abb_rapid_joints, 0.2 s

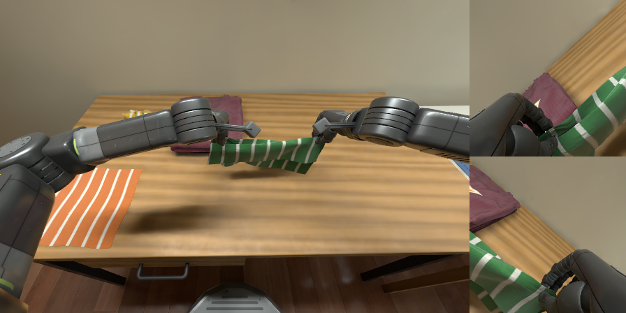R joints 104 64 -103 122 49 -61 68, 516 -245 977, 15 1 -99, 99 5 15, 0, tips 17 45 122, 22 58 126, 4 61 124, -13 55 122, -28 56 109. L joints 79 29 -75 115 37 -88 71, 516 35 976, 15 -2 -99, -98 15 -16, 0, tips 17 -43 122, 21 -57 126, 3 -55 125, -13 -50 122, -27 -52 109. Torso joints 282. Base. Head 0 46. Camera 123 -2 1371, 65 0 -76, 0 -100 0
T_ROB_R: MoveAbsJ [103.6,64.1,-103.2,122.4,49.3,-61.0,68.1], vmax, fine, tool0;
T_ROB_R: g_MoveTo 0.0;
T_ROB_R: Set_thumb [16.7,45.2,121.6];
T_ROB_R: Set_index [21.8,57.8,125.6];
T_ROB_R: Set_middle [4.3,61.1,124.3];
T_ROB_R: Set_ring [-12.8,55.1,121.6];
T_ROB_R: Set_little [-27.5,56.3,109.0];
T_ROB_L: MoveAbsJ [79.3,28.7,-75.5,115.3,37.2,-88.3,71.1], vmax, fine, tool0;
T_ROB_L: g_MoveTo 0.0;
T_ROB_L: Set_thumb [16.6,-42.7,122.2];
T_ROB_L: Set_index [20.8,-56.8,125.9];
T_ROB_L: Set_middle [3.5,-55.0,124.7];
T_ROB_L: Set_ring [-12.9,-50.0,121.9];
T_ROB_L: Set_little [-27.2,-52.0,109.2];
Set_torso [282.4];
Set_base [0.0,0.0,0.0];
Set_head [0.0,45.8];

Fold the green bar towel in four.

T_ROB_R: MoveAbsJ [102.9,68.1,-103.2,117.3,51.7,-55.1,60.3], vmax, fine, tool0;
T_ROB_R: Set_thumb [17.3,57.3,116.5];
T_ROB_R: Set_index [20.5,45.0,120.6];
T_ROB_R: Set_middle [4.6,58.3,123.1];
T_ROB_R: Set_ring [-12.8,55.4,121.6];
T_ROB_R: Set_little [-27.5,56.2,109.0];
T_ROB_L: MoveAbsJ [80.5,21.0,-77.4,107.6,35.4,-87.7,71.8], vmax, fine, tool0;
T_ROB_L: Set_thumb [17.5,-56.9,116.3];
T_ROB_L: Set_index [20.0,-43.2,120.8];
T_ROB_L: Set_middle [4.3,-50.5,122.9];
T_ROB_L: Set_ring [-12.8,-49.9,121.8];
T_ROB_L: Set_little [-27.1,-52.0,109.2];
Set_torso [285.1];
Set_base [-0.1,0.1,0.0];
